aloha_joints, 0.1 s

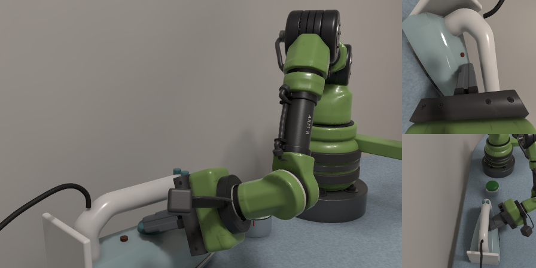R joints -22 72 80 124 -84 99, 406 -12 978, 36 -86 -37, -10 -43 90, 0. Camera 722 374 1221, -69 -68 -25, -70 72 0
[-0.389, 1.260, 1.392, 2.168, -1.461, 1.732, 0.00]

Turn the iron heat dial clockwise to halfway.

[-0.385, 1.270, 1.373, 2.167, -1.454, 1.721, 0.00]
